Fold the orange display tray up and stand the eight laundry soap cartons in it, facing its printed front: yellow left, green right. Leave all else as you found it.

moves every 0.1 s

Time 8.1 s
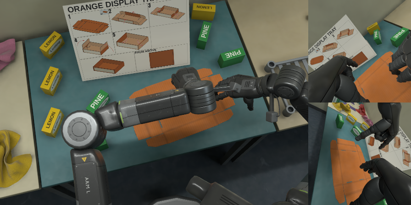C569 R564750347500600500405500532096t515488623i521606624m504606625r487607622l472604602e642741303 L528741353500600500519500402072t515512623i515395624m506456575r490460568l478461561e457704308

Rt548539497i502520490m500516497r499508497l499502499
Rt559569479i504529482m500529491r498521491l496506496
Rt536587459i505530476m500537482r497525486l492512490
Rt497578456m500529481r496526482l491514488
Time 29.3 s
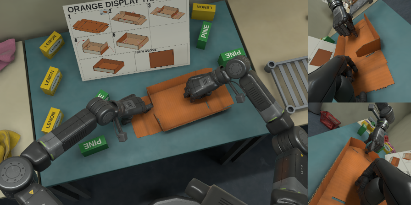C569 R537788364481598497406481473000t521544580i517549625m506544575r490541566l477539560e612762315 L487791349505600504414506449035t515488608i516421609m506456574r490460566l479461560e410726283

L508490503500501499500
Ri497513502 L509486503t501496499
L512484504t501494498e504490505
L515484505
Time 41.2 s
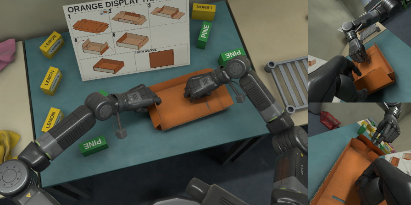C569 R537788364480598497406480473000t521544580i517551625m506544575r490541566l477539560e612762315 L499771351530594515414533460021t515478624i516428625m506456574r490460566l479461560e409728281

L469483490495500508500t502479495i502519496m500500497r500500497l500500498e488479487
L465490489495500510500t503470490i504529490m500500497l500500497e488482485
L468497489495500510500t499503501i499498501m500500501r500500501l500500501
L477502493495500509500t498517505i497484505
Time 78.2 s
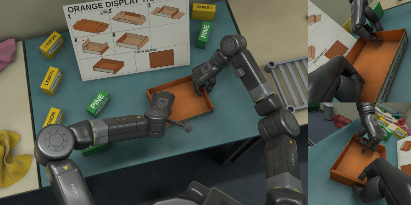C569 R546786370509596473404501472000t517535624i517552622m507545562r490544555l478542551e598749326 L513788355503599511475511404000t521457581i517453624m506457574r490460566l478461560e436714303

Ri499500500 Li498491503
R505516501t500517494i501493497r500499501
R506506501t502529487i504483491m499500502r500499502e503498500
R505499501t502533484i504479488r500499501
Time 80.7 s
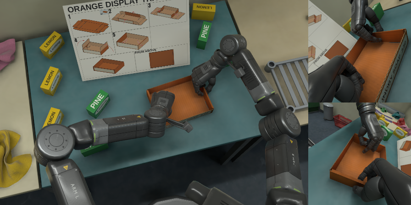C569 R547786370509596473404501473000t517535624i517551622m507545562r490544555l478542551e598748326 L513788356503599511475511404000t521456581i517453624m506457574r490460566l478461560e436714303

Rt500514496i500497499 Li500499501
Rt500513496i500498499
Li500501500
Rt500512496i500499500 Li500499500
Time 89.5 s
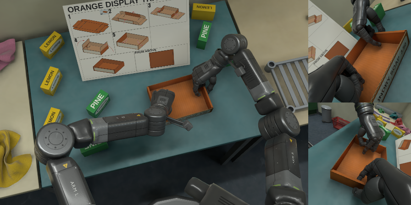C569 R547786370507595470403499475014t515527625i515568625m506544564r490542557l478540554e598749326 L514788357504599511475512404000t521456581i517452625m506457574r490460566l478461560e436715303

R505506495t500482500m500500507r500498506 L500500499
R504502495i500508500m500500507r500499506 L500496499i499497501
R502498495501501500500t500497500m500500507r500499505 L500486499
R500491494505500501500m500500506r500499506 L500474500i500499500e499480497
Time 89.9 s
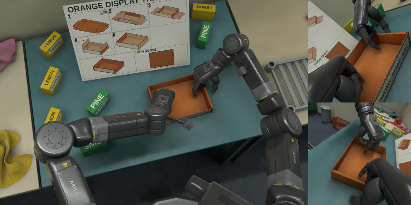C569 R548785370507595471403500476034t515513624i515580626m507543571r490541564l479539559e600749326 L514785357504599511475511404000t521456581i517450625m506457574r490460566l478461560e435714303

R499479495504500502500m499501507r500500506 L500464499i500502499e500474496
R499466497m499501505r500500503 L499460498e500473495
R502458502501503501500m500500501r499500500 L497461498500499500500i500502500e498477494
R507457508503506501500t500501500m500500498r500500498 L492464499499497500500i500502499e495478492
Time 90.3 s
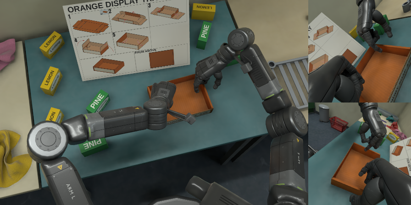C569 R548772370505596474403499478034t515513625i515581626m506544576r490540567l479539559e603746326 L513770357503599511476512404000t521456581i517452624m506457574r490460566l478461560e434703300

R518467521507515501500t500505499i500495499m500500497r500500498 L475474499499489500500i500501500e488484489
R529481533510523501500t500501500i500499500m500500499r500500499 L456486497498480500500e481491486
R536491542512529500500 L443496496498474500500i500499501e476494483
R536496544513530499500 L439498496498472501500
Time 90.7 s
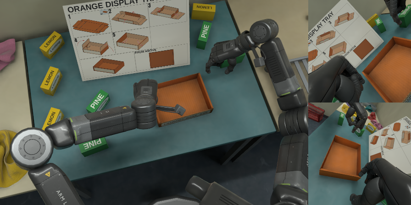C569 R558765382498599485400499504031t515515624i515579626m506544574r490540566l479539559e611741325 L499764356501600510498510400000t521456581i517453624m506457574r490460566l478461560e427698295

R531499538512527498500 L438499497498472501500
R524500530510521498500 L437501497497472500500
R513500517506512498500 L438501496497472499500e480501483
R505500507503505499500 L438500496498471500500e483499484
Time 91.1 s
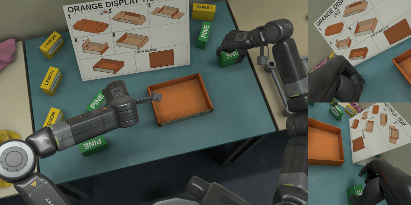C569 R568764396498600498406499533032t515515625i515579626m506544574r490540566l479539559e616741323 L471764355498600506540506409000t521456581i518453624m506457574r490460566l478461560e418698287

R500500500 L438499496498472500500e484500484
L438500496498472499500e484502484
L438500497498472499500
L438500497498472499500
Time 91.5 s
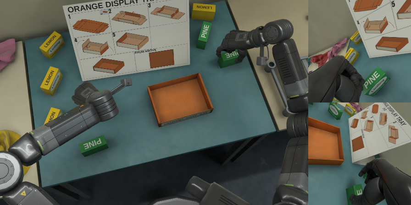C569 R568764396498600499406499534032t515515625i515579626m506544574r490540566l479539559e617741322 L450764354498600503568503427000t521456581i518453624m506457574r490460566l478461560e412699280

L438500497498472499500
L441500496498473499500e491504490
L448499496499477499500e494502493
L459499497500482499500e496501495
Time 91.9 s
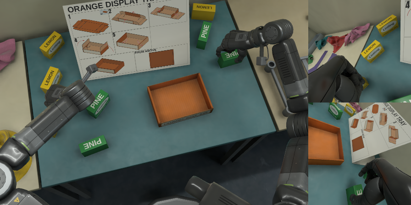C569 R568765396498600499406499533032t515515625i515579626m506544575r490540566l479539559e617741322 L425764352500600500591500459000t521456581i518453624m506457574r490460566l478461560e407700275

L476500498500489500500e498502498
hold
hold
hold
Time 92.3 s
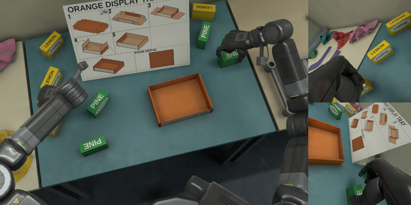C569 R568765396498600499406499533032t515515625i515579626m506544575r490540566l479539559e617741322 L420764352500600500594500465000t521456581i518453624m506457574r490460566l478461560e406701274

L501499499
hold
R499499497 L501498499
hold
R500498498
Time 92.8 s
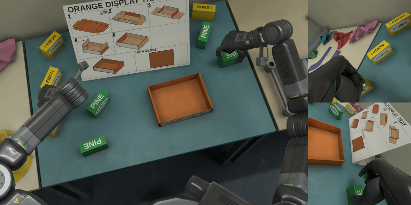C569 R567765395498600499406499533032t515515625i515579626m506544575r490540566l479539559e617741322 L421764352500600500594500465000t521456581i518453624m506457574r490460566l478461560e407701275

hold
L500499500
hold
B504500501
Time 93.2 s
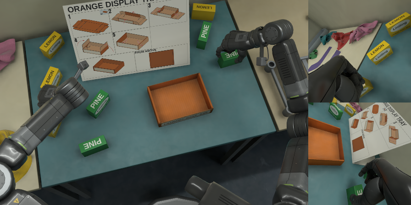C569 R568764395498600499406499533032t515515625i515579626m506544575r490540566l479539559e617741322 L421764352500600500594500465000t521456581i518453624m506457574r490460566l478461560e407701275

B513501503
B527502505
B539503507
B547504508
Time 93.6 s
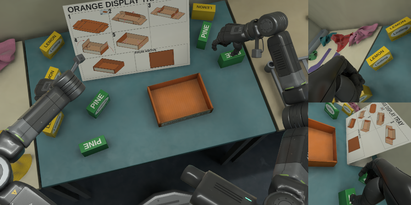C569 R563764405498600499405498532032t515515625i515579626m506544575r490540566l479539559e613741333 L417764360500600500594500466000t521456581i518453624m506457574r490460566l478461560e404701283

B550505508
B548504508
B541503508
B530503506
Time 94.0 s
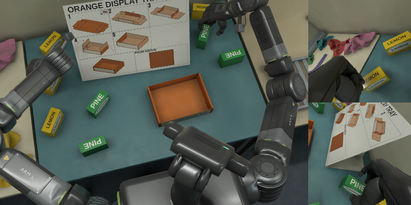C569 R552765426498600499405499530032t515515625i515579626m506544575r490540566l479539559e605741354 L407765378500600499595500469000t521456581i518453624m506457574r490460566l478461560e396701299

B517502503
hold
hold
L501498498
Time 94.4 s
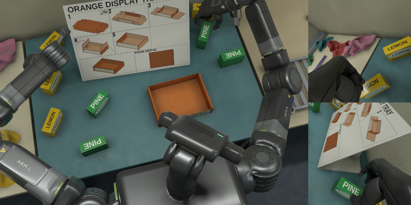C569 R550764430498600499404499529032t515515625i515579626m506544575r490540566l479539559e603741359 L405764380500600500595500469000t521456581i518453624m506457574r490460566l478461560e394700302

hold
hold
hold
hold
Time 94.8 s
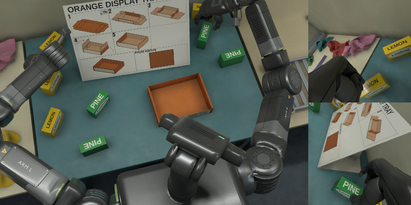C569 R550765430498600499404499529032t515515625i515579626m506544575r490540566l479539559e603741359 L405764381500600500595500469000t521456581i518453624m506457574r490460566l478461560e395701302

hold
hold
hold
hold
Lt500499502i499496501m500500501
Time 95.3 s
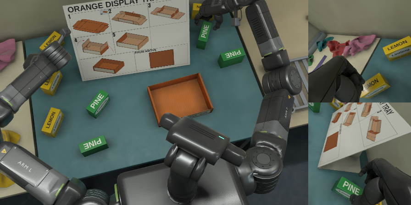C569 R550764430498600499404499529032t515515625i515579626m506544575r490540566l479539559e603741359 L405764380500600500595500469000t521456581i518453624m506457574r490460566l478461560e395701302

Lt499501517i499483504m499499512
Lt497518538i499463505m499489532
Lt495547540i502452501m499460546l501500500
Lt496550524i504460497m501441536
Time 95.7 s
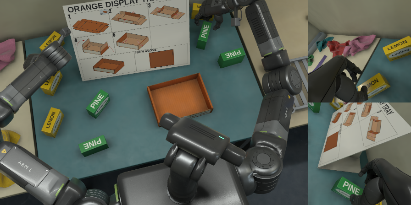C569 R550764430498600499404499529032t515515625i515579626m506544575r490540566l479539559e603741359 L405764380500600500595500469048t517486624i518413629m505433618r490460566l478461560e395701302

Lt497537505i504478497m501458518l501500500
Lt499517497i505486496m501475501
Lm501490499
hold
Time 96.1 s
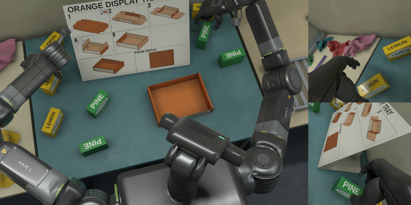C569 R550764430498600499404499529032t515515625i515579626m506544575r490540566l479539559e603741359 L405764380500600500595500469096t515512623i523395624m506395625r490460566l478461560e395701302

Lm500497500
R501503500 Lt500491501i500509501m500506500
R502514502501500499500 Lt500486502i500515502m500512500
R502524503501500498500t500504500i500495500 Lt500484501i500515501m500512500
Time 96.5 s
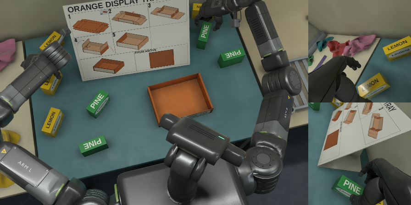C569 R551768431499600499404499529032t515515625i515579626m506544575r490540566l479539559e603742359 L405764380500600500595500469082t515502624i524406626m506403625r490460566l478461560e395701302

R501528501t500505500 Lt500487500i500513500m500512500
R501524500t500508500i500491500 Lt500488500i500511500m500512500
R500513499t500511500i500488500 Lt499494500i500505500m500512500
R500504499t500502500i500497500 Lt500494500i500505500m500505500
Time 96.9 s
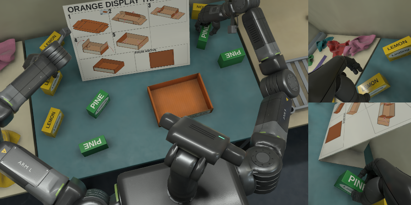C569 R551776431500600500404500529020t515523625i515571626m506544574r490540566l479539559e602746358 L405764380500600500595500469057t515489624i524418626m506416625r490460566l478461560e395701302

Rt501504499i501494499m500500499r500500499 Lt500501500i501500500
Rt501510497i501489497m500500497r500500497l500500498 Lt500496500i500503500m500501500r500500499l500500499
Rt502516496i502484495 Lt499500500i500501500r500501500l501500500
R500493499t501515496m500500497r500500497l501500497 Lt500497500i500502500m500502500r500501500
R500480499t501518496i502483496m500500497r500500497 Lt501490499i500505499m500505499r500500498l500500498
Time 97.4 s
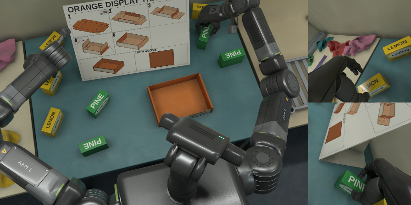C569 R551775431500600499404500529017t515524624i516568625m506544571r490540563l479539556e602746358 L405764380500600500595500469051t515486624i524421625m506420625r490460566l479461560e395701302

R501466495501501500500i502484496m500500497l501501497 Lt500499500i500501500m500501500r500499500l500501500
R502459486501505500500m500500497r500500497 Li500499500l500500501
R504465474500511500500t501517496i502483495m500500497l500500498 Lr500500501
R506478460500518500500m500500497r500501497l500500498
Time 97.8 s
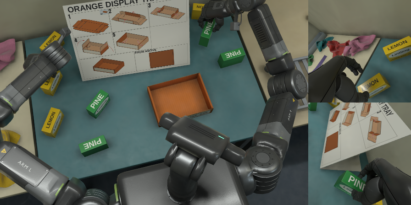C569 R552762425500600500408500539016t515525624i515568625m506544567r490540560l479540554e607743356 L405764380500600500595500469049t515485624i524421625m506420625r490460566l479461560e395701302

R503492449499523500500
R494498443499527500500m500500497r500501498l500501498e539506469
R482498444500528501500
R472499446500529501500m500501498r500501498l500501499
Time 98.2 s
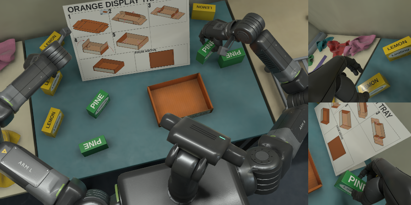C569 R550761406501600501425500566017t515525624i515568625m506544564r490541557l479540552e622745345 L406764380500600500595500469050t515485624i524421625m506420625r490460566l479461560e395701302

R467499449499529501500
R465499450499529500500
R466498453499528500500r499502499l500501500
R472497459500524500500
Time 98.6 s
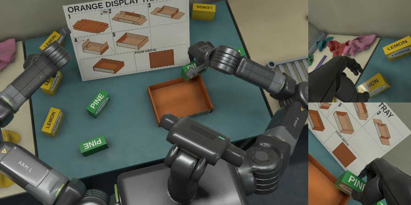C569 R536761384500600500459500591017t515525624i515568625m506545563r490543556l478541551e617748348 L405764380500600500595500469050t515485624i524421625m506420625r490460566l479461560e395701303

R480497470500518501500e473500519
R489498483500510500500e485497512
hold
hold
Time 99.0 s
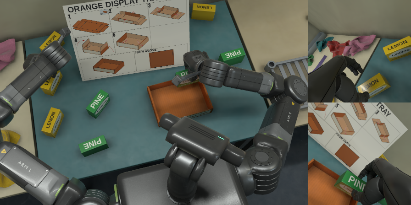C569 R532761378500600501471499596017t515525624i515568625m506545563r490543556l478542551e610748353 L405764380500600500595500469050t515485624i524421625m506420625r490460566l479461560e395701302

hold
R501512500499499501500 L502511500
R500525500498499501500 L504523500500501500500t500497500i500503500m500503500
R501532501 L504530500t500494500i500505500m500505500
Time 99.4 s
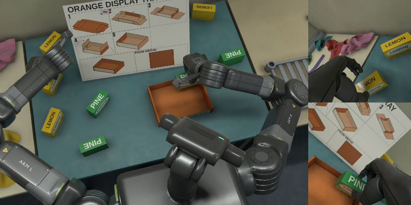C569 R532768379500600499470501595017t515525624i515568625m506545563r490543556l478542551e611750351 L406770381500600500595500469047t515484624i524422625m506422625r490460566l479461560e395703304

R501528502 L502526500t500492500i500507500m500507500
R502520503 L500516499t500488500i500511500m500511500
R503514504t501513497i502487497 L500507499t500499500i500501500m500501500
R502507504t500504499i500496499 Lt501494499i499503500m500503499r500500499l500500499
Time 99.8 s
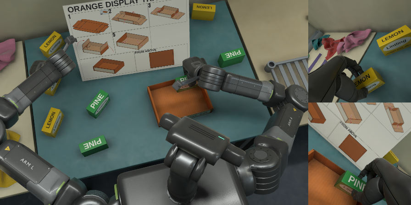C569 R532776380499600499470501595017t515524624i515568625m506545563r490543556l478542551e614754347 L406776381500600500595500468033t515477625i524429625m506429625r490460566l479461560e395706305

Rt500499500i500501500 Lt501488497i499505499m500504498r500500497l501500497
R500501500499500500500t500499500i500502500 Lt501484496i499508498m500508498
Rt500499500i500502500 Lr500500497l501500497
Rt500499500i500503500 Lt501484496i499509498m499508498r500500497l501500497
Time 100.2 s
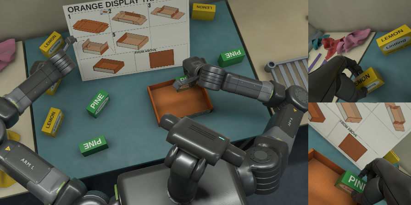C569 R532776380499600498470502595021t515522624i515570625m506545563r490543556l478542551e614754347 L406776381500600500595500468029t515475624i523430625m507430625r490460563l479461557e395706305

Rt500495500i500505500m500500502r500499501l500499501 Lr500500497
Rt500491500i500509500m500499505l500500503 Lr500500497l500500498
Rt500493500i500507500m500500506r500498506l500499504 Lr500500497l500500498
Rt500497500m500500506r500499504l501497504
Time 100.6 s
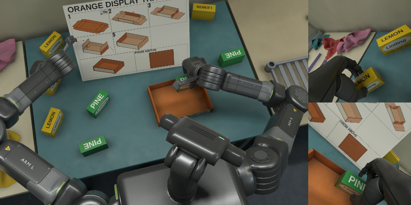C569 R532776380499600498470502595032t515515625i515578625m506544568r490542558l478541554e614754347 L406776381500600500595500468029t515475624i523431625m506431625r490460559l479461554e395706305

Rm500500505r500499507l501498505 Lr500499498l500499498
Rm500499504r500499505
Rm500499503r500499503
R501498500r500500502l501500501 Lr499499499l500499499
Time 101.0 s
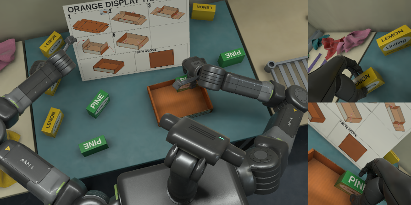C569 R532776380499600498470502595032t515514625i515579625m506543574r490540565l478539559e614754347 L406776381500600500595500468029t515475624i523431625m506431625r490459557l479460552e395706305

R501497500l501500501 L500496499
R501495500 L500484499e500491497
R500494499 L502470499r500498499l500499499e501484496
R500490498 L509460496501502500500
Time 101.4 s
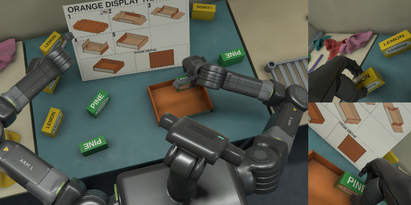C569 R532775381499600498470502595032t515514625i515579625m506543574r490541566l479539559e614754347 L406771381500600500595500469029t515475624i523431625m506431625r490458556l478459551e395703304

R501487498 L520460491500505500500
R503477500500502501500 L534470485500509500500
R507471503500506501500t500497500i500503500e497486508 L547481480500513500500
R517477508500516503500t500492500i500508500e502487503 L554490478500515500500
